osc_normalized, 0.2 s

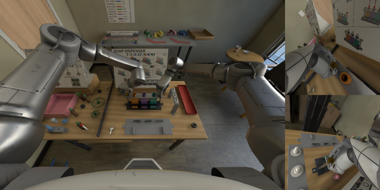R 599 -146 141, -1 0 -100, -70 71 0, 19, tips 16 33 134, 26 67 135, 7 69 135, -11 46 60. L 597 118 140, -1 0 -100, -36 -93 0, 19, tips 16 -34 134, 26 -69 135, 7 -69 134, -11 -46 60. Base. Head 0 50. Camera 134 -1 688, 64 0 -77, 0 -100 0

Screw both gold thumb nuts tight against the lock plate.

[0.000, 0.002, 0.000, -0.009, -0.006, -0.021, 0.92, 0.000, 0.000, 0.000, 0.000, 0.000, 0.000, 0.000, 0.000, 0.000, 0.000, 0.000, 0.000, 0.004, -0.002, -0.001, 0.002, 0.000, -0.015, 0.92, 0.000, 0.000, 0.000, 0.000, 0.000, 0.000, 0.000, 0.000, 0.000, 0.000, 0.000, 0.000, 0.000, 0.000, 0.000, 0.000, 0.000]
